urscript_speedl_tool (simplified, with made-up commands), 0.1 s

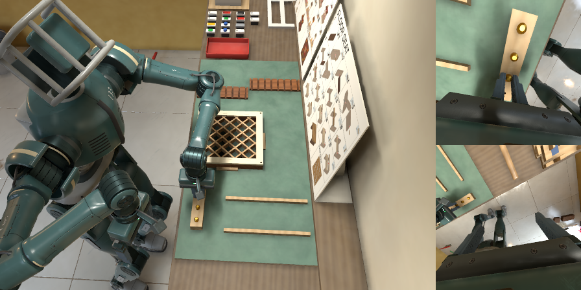R -209 869 408, 0 100 0, -30 0 -95, 110. L -89 1155 692, 0 100 0, -100 0 7, 13. Base. Camera 2057, -2 79 62, 100 2 0

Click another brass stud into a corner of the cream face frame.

right: speedl(in_tool([0.000, 0.000, 0.000, 0.00, 0.00, 0.00]), a=5)
right: rq_move(0)
left: speedl(in_tool([-0.001, -0.001, -0.049, 0.00, 0.00, 0.00]), a=5)
left: rq_move(255)
set_base([0.000, 0.000, 0.00])
